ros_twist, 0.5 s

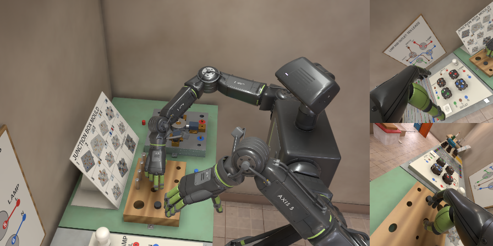R 495 5 110, 0 -1 -100, -2 100 -1, 40, tips 15 19 124, 24 74 126, 6 74 126, -10 40 66, -21 39 60. L 353 391 470, 0 0 -100, -100 0 0, 96, tips 15 12 123, 21 -106 124, 4 -106 125, -13 -107 122, -28 -104 102. Base. Camera 349 936 1173, 5 -77 -63, -100 -9 3

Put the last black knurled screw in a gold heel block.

right_twist: {linear: {x: 0.000, y: 0.123, z: -0.036}, angular: {x: -0.01, y: 0.00, z: 0.27}}
right_gripper: {position: 0.040}
right_thumb: {thumb_x: 0.000, thumb_y: 0.000, thumb_z: 0.000}
right_index: {index_x: 0.000, index_y: 0.000, index_z: 0.000}
right_middle: {middle_x: 0.000, middle_y: 0.000, middle_z: 0.000}
right_ring: {ring_x: 0.000, ring_y: 0.000, ring_z: 0.000}
right_little: {little_x: 0.000, little_y: 0.000, little_z: 0.000}
left_twist: {linear: {x: 0.000, y: 0.001, z: 0.000}, angular: {x: 0.00, y: 0.00, z: 0.00}}
left_gripper: {position: 0.096}
left_thumb: {thumb_x: 0.000, thumb_y: 0.000, thumb_z: 0.000}
left_index: {index_x: 0.000, index_y: 0.000, index_z: 0.000}
left_middle: {middle_x: 0.000, middle_y: 0.000, middle_z: 0.000}
left_ring: {ring_x: 0.000, ring_y: 0.000, ring_z: 0.000}
left_little: {little_x: 0.000, little_y: 0.000, little_z: 0.000}
cmd_vel: {linear: {x: 0.000, y: 0.000}, angular: {z: 0.000}}
